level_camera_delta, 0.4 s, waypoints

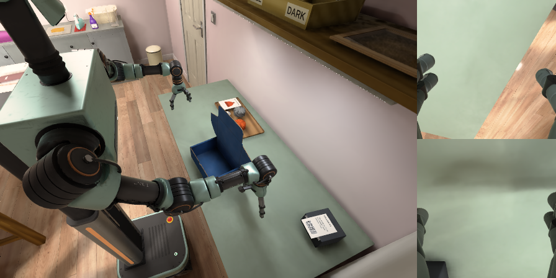R 183 825 410, 0 100 0, -30 0 96, 126, tips 0 -75 146, 12 74 147, -12 74 147. L -191 763 1031, 0 100 0, -75 0 -66, 111, tips 0 65 146, 12 -63 147, -12 -63 147. Base. Camera 925, -2 73 68, 100 2 0

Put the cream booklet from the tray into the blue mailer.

R499500501500500500500 L498501502500500500501t500500500i500500500m500500500 B474563404
